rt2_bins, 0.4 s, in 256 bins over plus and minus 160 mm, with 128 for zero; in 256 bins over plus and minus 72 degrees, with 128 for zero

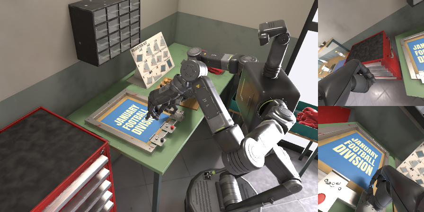R 434 -162 61, 0 0 -100, 87 -49 0, 1, tips 17 34 107, 19 56 108, 7 44 67, -10 42 60, -22 41 54. L 502 255 401, 0 0 -100, -100 0 0, 0, tips 13 -48 121, 21 -45 123, 5 -51 125, -12 -51 122, -28 -88 110. Base. Camera 515 948 975, -1 -79 -61, -100 -2 5

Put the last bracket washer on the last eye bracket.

0 106 126 126 128 128 128 255 128 128 128 128 128 128 128 128 128 128 128 128 128 128 128 128 128 128 128 128 128 253 128 128 128 128 128 128 128 128 128 128 128 128 128 128 128 128 128 128
